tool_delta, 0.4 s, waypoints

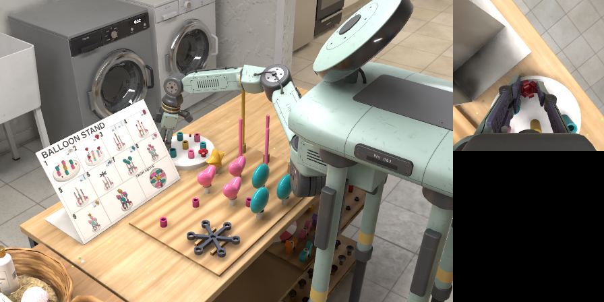R -238 1010 1610, -26 96 -5, -21 0 98, 30. Base. Camera 1068, 0 54 84, 100 1 0

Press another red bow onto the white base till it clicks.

R500500499501500500470
